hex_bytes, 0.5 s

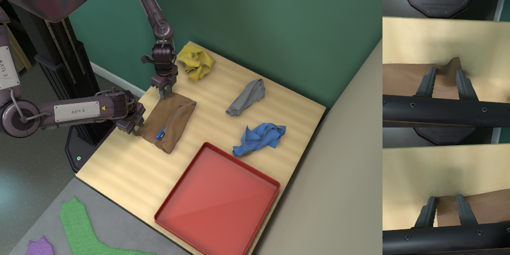R -180 1139 622, 13 99 5, 48 -10 87, 34. L -78 1139 787, 2 99 -14, 57 10 81, 34. Base. Camera 1957, 2 88 48, 100 -2 0

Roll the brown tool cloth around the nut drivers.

7027E766880D8343E7B0570082065E80A837BEFAA3800800800
